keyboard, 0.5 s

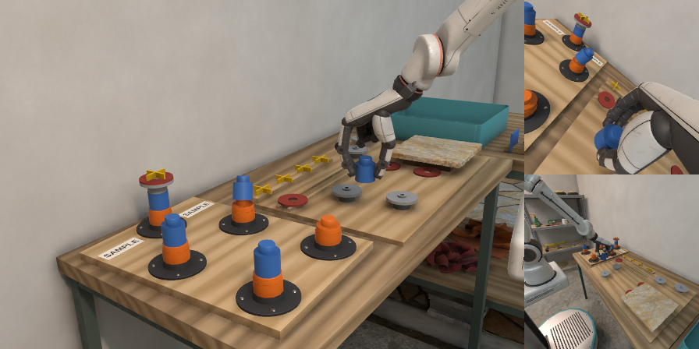R 220 402 1132, 0 100 0, -84 0 55, 38, tips 21 35 177, 34 94 178, 9 96 178, -15 60 79, -31 59 72. Base. Camera 1355, -1 34 94, 100 4 0

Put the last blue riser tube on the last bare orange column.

> a17 r3 s20 e3 x15
